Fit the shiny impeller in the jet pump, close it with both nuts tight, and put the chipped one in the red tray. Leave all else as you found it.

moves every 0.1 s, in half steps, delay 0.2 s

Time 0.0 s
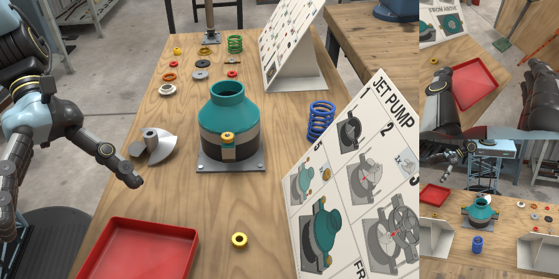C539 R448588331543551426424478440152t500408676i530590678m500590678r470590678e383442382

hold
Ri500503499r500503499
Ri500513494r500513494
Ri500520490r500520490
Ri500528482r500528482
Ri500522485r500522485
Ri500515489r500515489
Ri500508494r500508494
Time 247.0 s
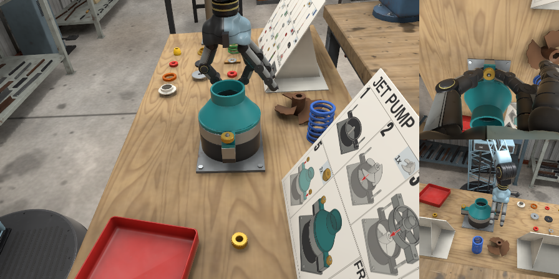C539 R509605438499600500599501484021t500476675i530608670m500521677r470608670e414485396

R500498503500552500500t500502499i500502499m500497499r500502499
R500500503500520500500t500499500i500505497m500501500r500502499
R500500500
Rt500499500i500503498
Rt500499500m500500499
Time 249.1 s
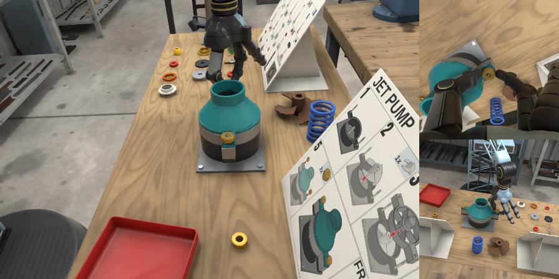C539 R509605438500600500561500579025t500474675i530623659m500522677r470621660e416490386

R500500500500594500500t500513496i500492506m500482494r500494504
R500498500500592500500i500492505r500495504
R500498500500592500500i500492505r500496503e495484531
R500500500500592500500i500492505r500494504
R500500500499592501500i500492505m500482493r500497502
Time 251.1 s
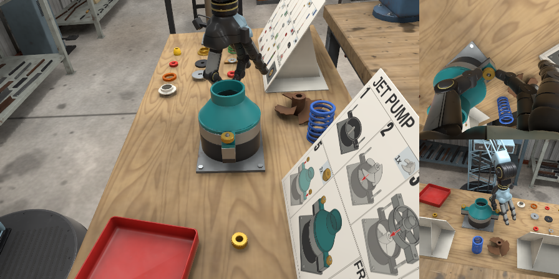C539 R509605438500600500566500575026t500474675i530608669m500523677r470607671e415489387

R500500500500556500500t500514495i500492506m500480492r500497502
R500498500499584501500i500492506r500492506e497486527
R500498500499592501500t500513496i500492505m500481493r500492506
R500500500500592500500i500492505r500492506
R500498500500592500500i500492505r500492505
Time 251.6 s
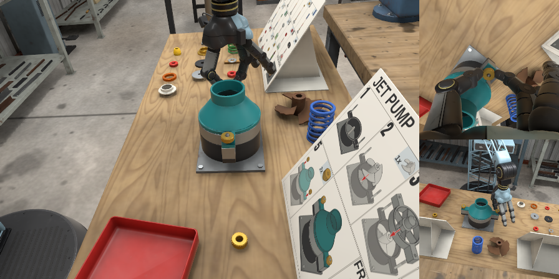C539 R509605438500600500588500548021t500476675i530613666m500520677r470615665e415488389

R500498500500592500500i500492505r500492505e494484530
R500500500500592500500t500512496i500492505m500482493r500492505
R499498499500592500500t500511496i500491504m500483494r500492504
R499498501500578500500t500506498i500497502m500490497r500497502
R499498501499546499500t500501500i500503498m500498500r500503498e498494514
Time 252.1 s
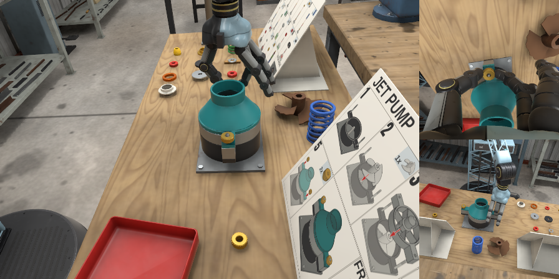C539 R509605438500600500594500465021t500476675i530601673m500520677r470604672e414484398

R499498501499502501500t500499500i500506497m500500499r500506497
R499500499500452500500t500499500m500500499
R500500500500420500500t500499500
R499500499500408500500t500499500m500500499
R500500500500406500500t500499500m500499500
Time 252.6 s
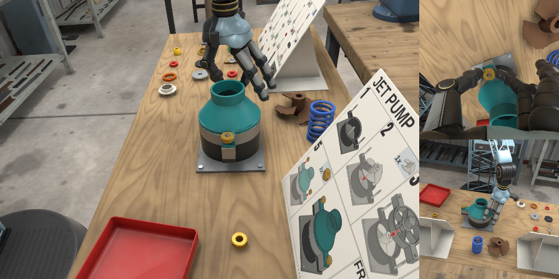C539 R509605438500600500591500460025t500475675i530603672m500523677r470606671e413483400

R500500500500408500500t500499500e506520462
R500500500500408500500
R500500500501408501500
R500498500501408501500
R500500500500416500500t500502500i500521485m500500501r500518486
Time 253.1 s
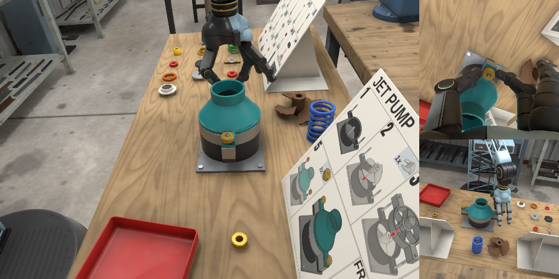C539 R509605438500600500590500544026t500473676i530603672m500523677r470607671e415487391

R500502500500448500500m500498500
R500500500500490500500t500508498i500512492m500490497r500510492
R500500500500538500500t500513496i500494504m500482493r500494504e499494507
R500500500500576500500t500513495i500492506m500481492r500492506
R500500500500592500500t500513495i500492506m500482493r500492506
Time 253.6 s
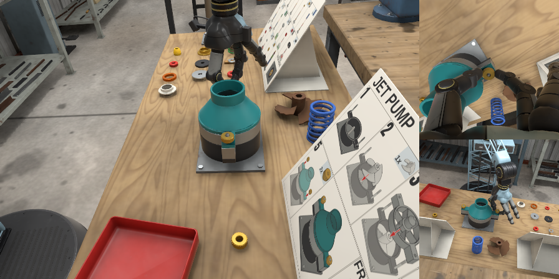C539 R509605438500600500563500578023t500475676i530621660m500521677r470621660e416490387

R500498500500594500500t500512496i500492505m500483494r500492505e494482530
R500498500500592500500i500492505r500492505
R500498500500592500500i500492505r500492505
R500498500500592500500t500511496i500492505m500484494r500492505
R500500500499592501500t500510497i500492504r500492504e492486531
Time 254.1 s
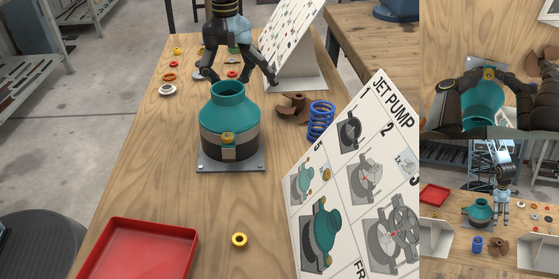C539 R509605438500600500600500505021t500476675i530607669m500520677r470608669e414486394

R500498500499588501500t500508498i500494503m500487496
R500498500500558500500t500503499i500501499m500495499r500501499
R497500500499524499500t500500499i500506497m500501500r500506497
Rt500499500
R500500500500500500500
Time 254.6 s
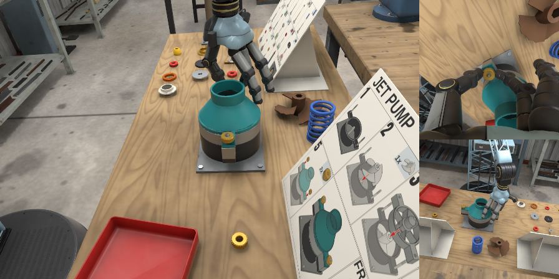C539 R509605438500600500580500440022t500476675i530600673m500521678r470601673e413483402

Rt500499500m500500499
Rt500499500
R499500501500496500500t500499500
R500500500500466500500
R499500499500430500500m500499500e506512470
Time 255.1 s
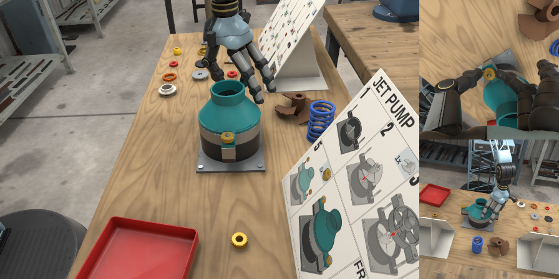C539 R509605438500600500579500439026t500474675i530605671m500523677r470605671e413482402

R499500499500410500500
R500500500500408500500i500505497m500500501r500505497
R500498503500408500500
R500498500500408500500i500504498r500504498e507520463
R500500500501408501500t500499500i500508494m500501500r500508494
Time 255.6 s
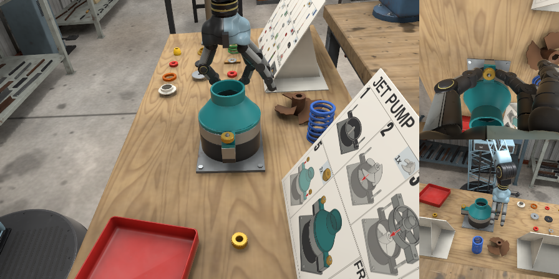C539 R509605438500600500600500503027t500474675i530607670m500524677r470607669e414485396

R501502499501408501500i500509494r500509494
R500500500500410500500i500514489m500500501r500514490
R499500501500434500500i500510492m500501500
R500500500500470500500t500504499i500504496m500494498r500504497
R500500500500520500500t500509497i500495504m500486495r500495504
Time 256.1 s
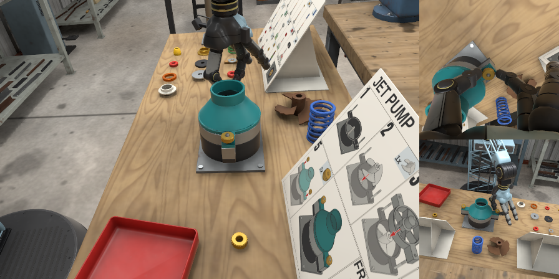C539 R509605438500600500564500577028t500473675i530621660m500524678r470621660e416490387

R500500500500564500500t500514495i500492506m500479492r500493506e496488516
R500498500500588500500t500513496i500492506r500493506
R500498500500594500500t500513496i500492506m500481493r500492506
R499498501500592500500i500492505r500492506e494482530
R500498500500592500500i500492505r500492506
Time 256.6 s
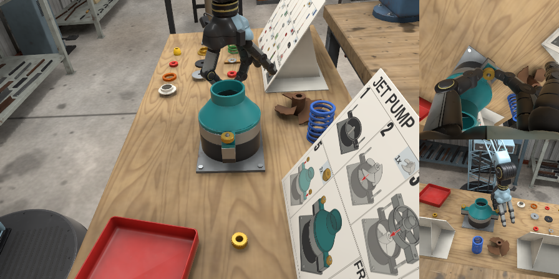C539 R509605438500600500589500545021t500475675i530616664m500520677r470617663e415488389

R500498500500592500500i500492505r500492505
R499498501499592501500i500492504r500495503
R499498501499592501500i500493504r500498501e495488531
R499498501499572499500t500506498i500499501m500490497r500502499
R499498501499538499500t500499500i500505498m500499500r500503499
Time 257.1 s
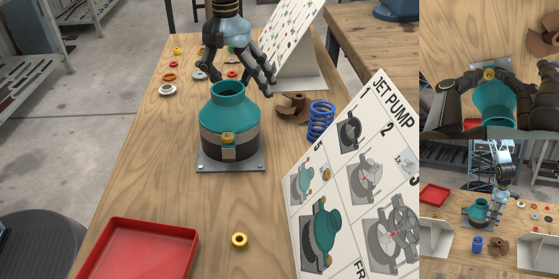C539 R509605438499600500592501461021t500476675i530604671m500521677r470606671e414484399

R499498501500490500500i500505497m500501500
R500500500501444501500t500499500
R499500499501416501500t500499500
R500500500500406500500e506516462
R500500500500406500500t500499500
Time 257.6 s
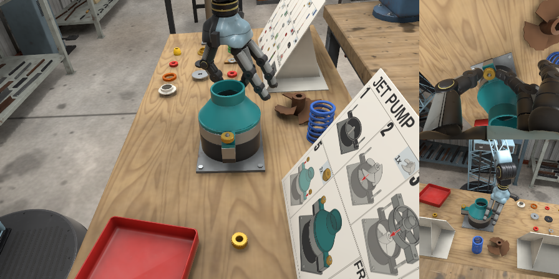C539 R509605438500600500593500462025t500475675i530607669m500523677r470608671e413483400

R499500499500408500500
R500500500500408500500m500499499
R500500500500408500500e506520464
R500500500501408501500m500499499
R501500499501422501500t500498501i500518488m500500501r500518486
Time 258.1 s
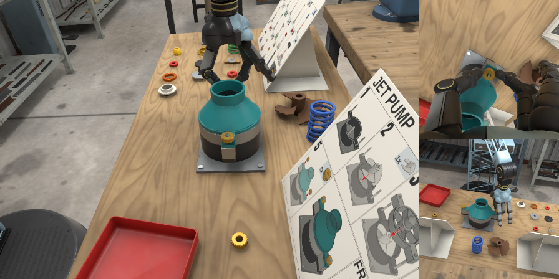C539 R509605438500600499588500547025t500474675i530607669m500522677r470607671e415487391

R500500500500456500500t500502500i500516489m500497500r500517487
R499500501500500500500t500508498i500507495m500488497r500511491
R499502501500548500500t500514496i500492506m500480493r500498502
R500500500500580500500i500492506r500492506e495484523
R500500500500592500500t500514496i500492506m500481493r500492506
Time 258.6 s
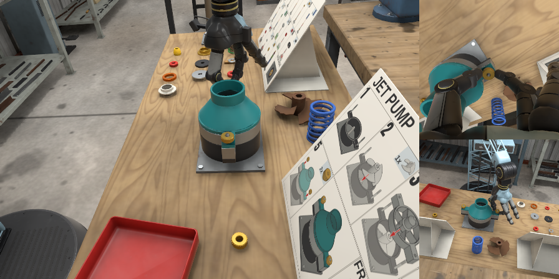C539 R509605438500600500565500576023t500474675i530620661m500520677r470620661e416491386

R500500500500592500500i500492505m500482493r500493505
R499500499500592500500t500512496i500492505r500492505
R500500500500592500500t500511496i500492505m500483494e494484530
R500500500500592500500t500510497i500492505m500485495r500494503
R500500500499592501500i500492505r500494503
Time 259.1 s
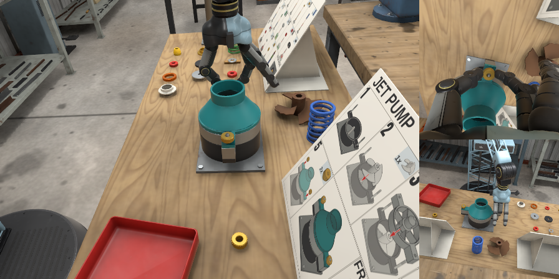C539 R509605438500600500600500502021t500476675i530607670m500520677r470608670e414486394

R499500501499584501500t500507498i500495502m500490497r500497502e494488530
R499500501499552499500t500502499i500502499m500497499r500501500
R497500500500512500500t500499500i500506497m500499500r500504498
R499500501500462500500m500500499
R500500500500424500500t500498500m500499499
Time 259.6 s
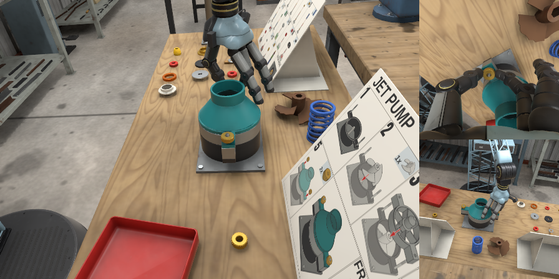C539 R509605438500600500580500440023t500476675i530601674m500522678r470604672e413482402

R500500500500408500500m500500499e507518463
R500500500500406500500
R500500500500408500500
R500498500501408501500
R500500500501408501500
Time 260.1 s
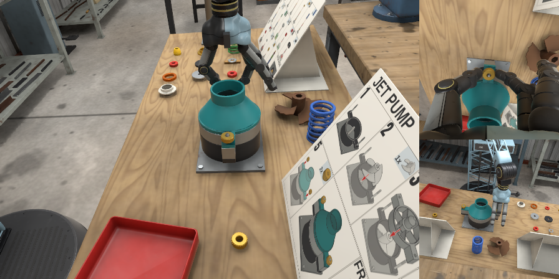C539 R509605438500600500600500507026t500474675i530605671m500523677r470606671e414485395

R500500497500408500500e506520464
R499500499500412500500t500499500i500519485m500501501r500518486
R500500500500442500500m500502501
Rt500505499i500514490m500494499r500513490
R500500503500528500500t500511497i500498502m500485495r500498502
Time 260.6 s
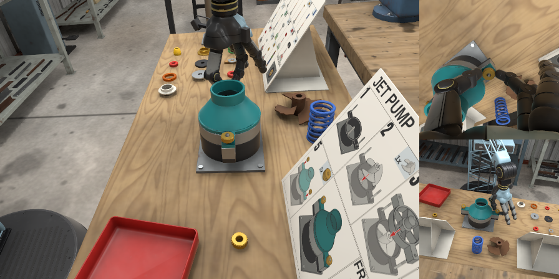C539 R509605438500600500562500578027t500473676i530613666m500523677r470614666e416490387

R500502500500570500500t500500501i500502498m500501500r500503498
R500500500500590500500t500502500i500501499m500497500r500502498e494482527
R500500500500594500500t500507498i500503498m500489497r500498501
R500500500500594500500t500513495i500498501m500480493r500493505
R500500500500592500500i500493505r500493506e494484530
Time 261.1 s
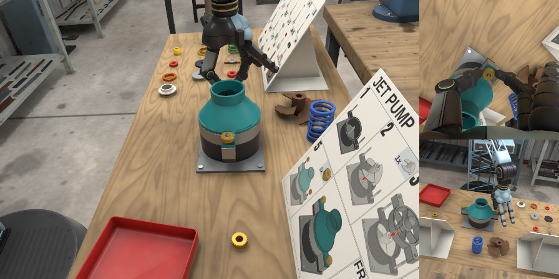C539 R509605438500600500591500542024t500474676i530619662m500522677r470622659e415488390

R499498499500592500500t500512496i500492506r500496503
R499498499500592500500t500511497i500492505m500484494r500497502
R499498499499590501500t500509497i500493505m500486495e494486533
R499498499500566500500t500504499i500499500m500493498r500500501
R499500499500532500500t500499500i500505497m500499500r500502499
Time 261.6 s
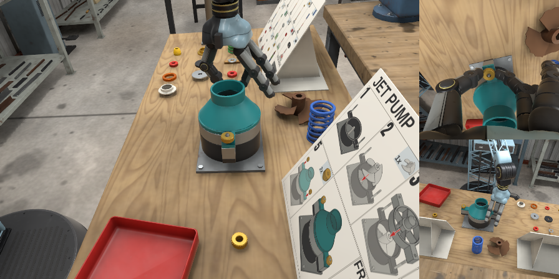C539 R509605438500600500591500458021t500477675i530610668m500521677r470610669e413484399

Rm500501500
Rt500499500
Rt500499499m500500499
Rt500498500
R500500500
R500498500500472500500t500499500
R499498501500434500500t500501500
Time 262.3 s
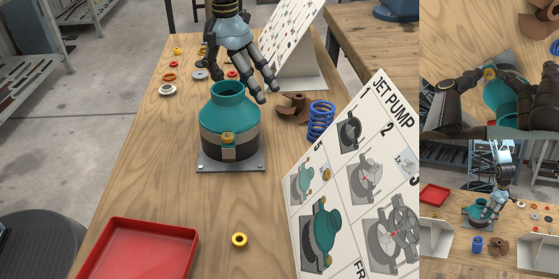C539 R509605438500600500579500439025t500474675i530615665m500523677r470612668e413483402

R499500501500414500500t500501500e506514464
R500500500500408500500
R500500500500408500500
R500500500500408500500
R500500500500408500500e506520464
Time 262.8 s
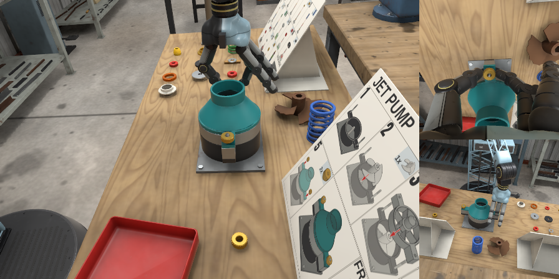C539 R509605438500600500600500492026t500474675i530615665m500523677r470612668e414485396

R501500499501408501500m500499500
R500500500501408501500
R500500503501428499500i500510492r500513489
R500500500501464499500t500506498i500505495m500491497r500510492
R500500500500510500500t500512496i500500499m500483494r500504497
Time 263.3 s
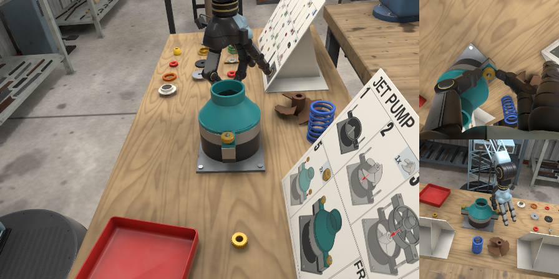C539 R509605438499600500571501571025t500474675i530615665m500523677r470612668e416490387

R500500500499556501500t500513495i500493505m500481493r500493506e498492517
R500498500500584500500t500513496i500494504r500492506
R500500500500592500500i500497502r500492506
R500498500500592500500r500493505
R500500500499592501500i500502499r500492505e495484531
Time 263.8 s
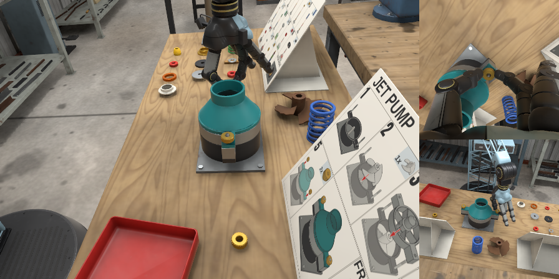C539 R509605438500600500583500556021t500476675i530609669m500520676r470615665e415489389

R500500500500592500500r500494504
R500500500500592500500
R499498501500592500500i500501499r500496502e494486533
R500500500499578501500t500507498m500489497r500498501
R499498499500546500500t500501500m500498500r500501500
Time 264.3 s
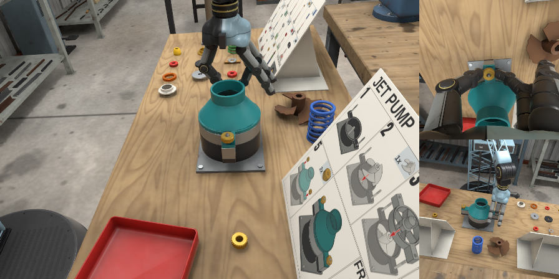C539 R509605438500600500596500473021t500477675i530608671m500520676r470606671e414484398

R499500501499502499500t500499500i500502499m500500499
R499500501500452500500m500500499r500502499
R500500500500420500500t500499499m500500499e507514466
R500500500500408500500t500499500
R499500499500406500500
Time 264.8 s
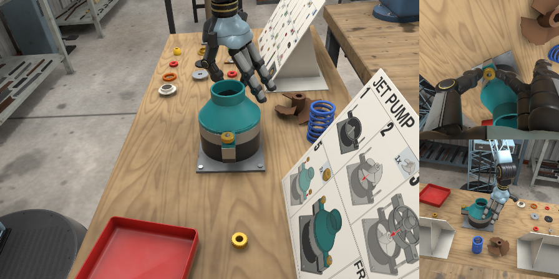C539 R509605438500600500588500452024t500475675i530605673m500523677r470606672e413483400

R500500500500408500500m500499500
R500500500501408501500e506520464
R500500500501408501500m500498500
R500500500500408500500m500499500
R500500500500416500500t500499500i500519485m500501501r500519485e506520470
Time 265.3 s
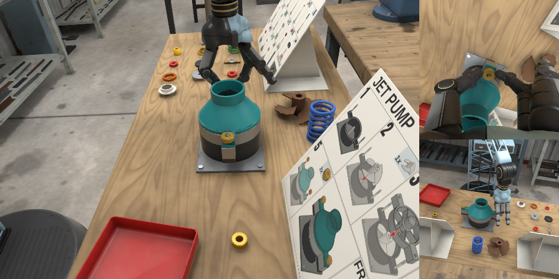C539 R509605438500600500593500536025t500474675i530606672m500523677r470606671e415487391

R500500500500448500500t500503500i500518486m500497500r500517487
R501500499500490500500t500509498i500512491m500489497r500509493
R499500501500538500500t500514496i500499500m500481493r500495503
R499500501500576500500i500493506m500482493r500492506
R499500501500592500500t500513495i500492506m500482493r500492506
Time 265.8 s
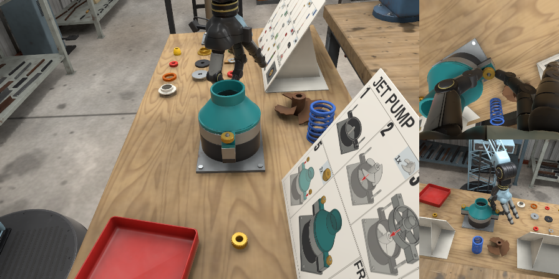C539 R509605438500600500560500580023t500475675i530621661m500521677r470621660e416491386

R500498500500594500500t500512496i500492506m500483494r500492505e495482528
R499500501500592500500t500511496i500492505m500484494r500492505
R500500500500592500500i500492505m500485495r500492505
R499498501500592500500t500510497i500494504r500492505e494486533
R499500501500592500500i500493504r500492505
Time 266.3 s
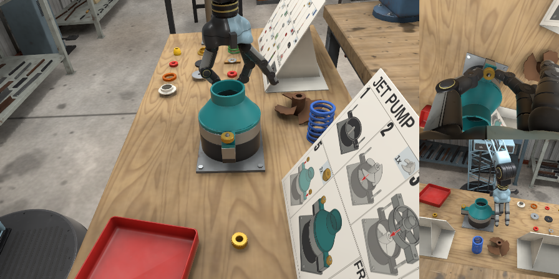C539 R509605438500600500599500514021t500476675i530610669m500520677r470608669e415486393

R500500500500588500500t500508498i500496502m500488496r500494503
R500498503500560500500t500503499i500500499m500495499r500501499
R500498500500522500500t500499500i500504497m500499500r500505497
R499500501500470500500m500500499e504506484
R499500501500430500500t500499500i500503499m500500499
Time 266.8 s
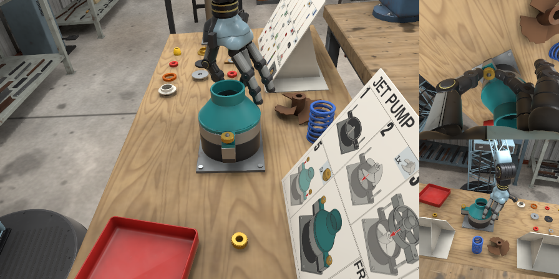C539 R509605438500600500581500441022t500476675i530602673m500521677r470599674e413483401

R500500500500410500500t500499500m500500499
R500500500500406500500t500498500
R500500500500408500500e507518463
R500500497500408500500
R500500497500408500500
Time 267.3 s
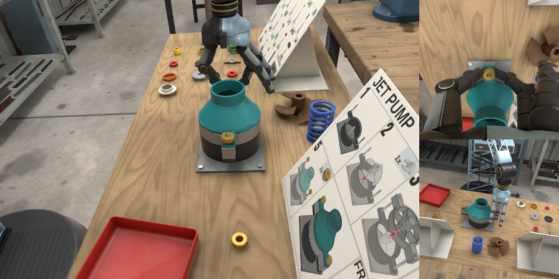C539 R509605439500600500600500495025t500474676i530607671m500523677r470604672e414485396

R500500503500408500500
R499500501500410500500i500515489m500502501r500519487e506522467
R500500500500434500500t500503500i500518486m500499501r500521485
R501500499500470500500t500504499i500514489m500496499r500515489
R500500503500520500500t500510497i500501499m500487495r500501499
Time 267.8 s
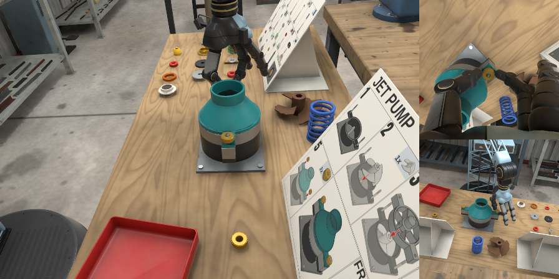C539 R509605439500600500569500573027t500473676i530609670m500523677r470608670e416490387

R500502500500564500500t500514495i500492506m500480492r500494505
R500500500500588500500i500492506r500492506
R500498500500594500500i500492506r500492506e495484528
R500498500500592500500i500492505r500492506
R500498500500592500500t500513496i500492505r500492505
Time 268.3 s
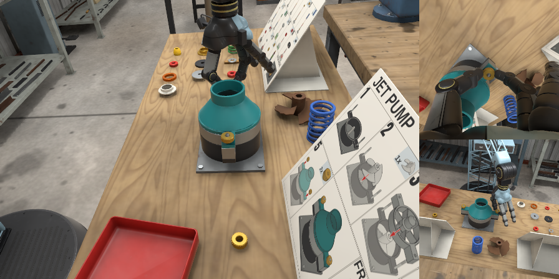C539 R509605438500600500585500553021t500476675i530615664m500520676r470618663e415488389

R499498501500592500500i500492505r500492505
R500498500500592500500i500492505r500492505
R500498500500592500500i500492505r500492505e495486528
R499498501500572500500t500506498i500498501m500490497r500498501
R499498501500538500500t500500499i500505497m500499500r500504498
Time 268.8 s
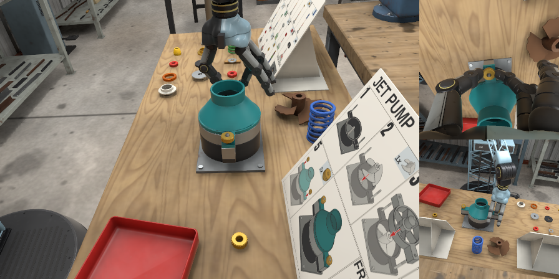C539 R509605438500600500595500469021t500477675i530604671m500520676r470606671e414484398

Rt500499500m500500499
Rt500499500m500500499
Rt500499500m500500499
R500500500500500500500r500500499
Rm500499500
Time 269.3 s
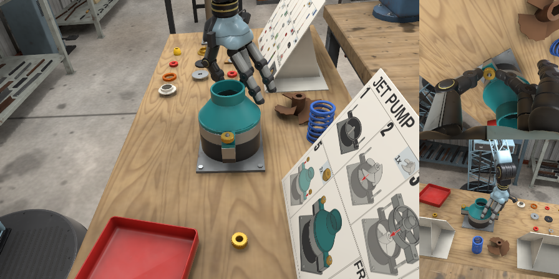C539 R509605438500600500579500439025t500475675i530606670m500523677r470608670e413483401

R500500500500480500500m500498500
R500500500500442500500r500501500
R500500500500416500500
R499500499500408500500e506516462
R499500499500408500500m500498499
R500500497500408500500m500498499r500499500
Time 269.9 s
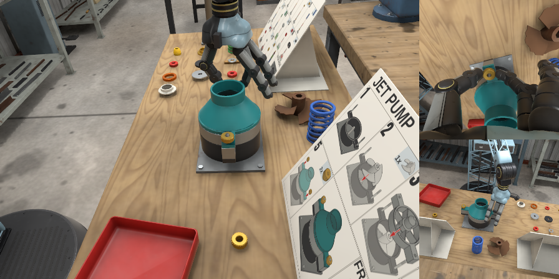C539 R509605438500600500596500471025t500474675i530607670m500523677r470609670e414484398

R500500500500408500500r500500499
R499498501501408501500r500500499e507522466
R500498500501408501500
R501502499500422500500t500502500i500517488m500497500r500517488
R500500500500456500500t500508498i500511492m500490497r500511493
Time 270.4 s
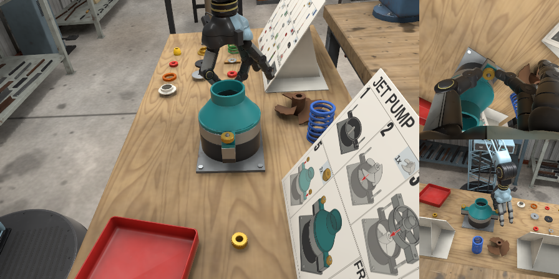C539 R509605438500600500584500554025t500474675i530607670m500522676r470607670e415489389

R499500501500500500500t500513496i500501499m500483494r500501500
R500500500500548500500t500513496i500493505m500483494r500492506
R500500500500580500500t500513496i500492505m500482494e496486521
R500500500500592500500i500492505r500494504
R500500500500592500500i500492505r500494504
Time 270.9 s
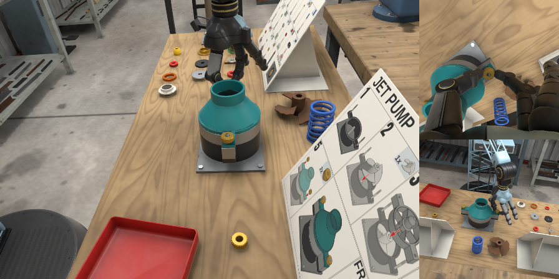C539 R509605438500600500570500571021t500476675i530613666m500520676r470614666e416490387

R499500501500592500500i500492505r500494504
R500500500500592500500i500492505r500495503e494484530
R500500500500592500500i500492504m500483494
R500500500499592501500
R500500500499584501500t500508497i500498501m500488496e497490530
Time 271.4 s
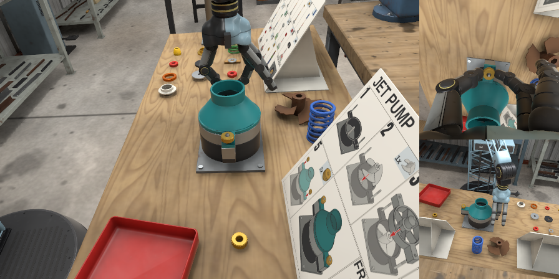C539 R509605438500600500600500493021t500477675i530602673m500521677r470605672e414485395

R499500501499552499500t500502499i500503499m500496499
R499500501500512500500t500499500m500499500r500501500
R499500501500462500500m500501500
R500500500500424500500t500499500
R500500500500408500500t500499500m500500499
